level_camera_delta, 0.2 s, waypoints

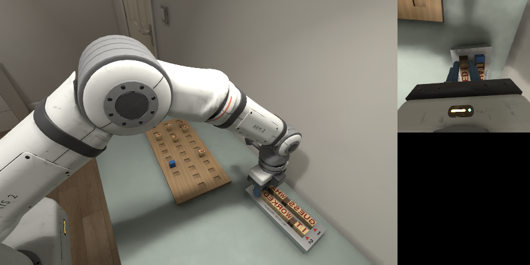R 202 534 349, 1 100 0, 82 -1 58, 23. Base. Camera 1417, 1 65 76, 100 -1 0

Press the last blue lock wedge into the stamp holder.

R499482501500500500511 B500500500
